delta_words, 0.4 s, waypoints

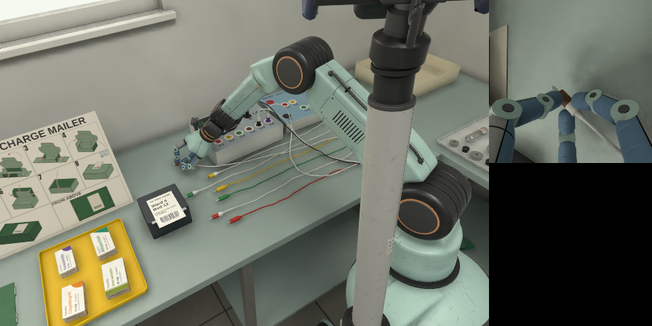R -254 748 881, -66 75 5, 75 66 -6, 11, tips 0 -18 147, 11 3 145, -11 1 144. Base. Camera 785, -4 65 76, 100 6 0

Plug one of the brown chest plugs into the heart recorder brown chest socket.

R up 6 tipaway 0 close 11t500500499i486497493m514500493 B500500500
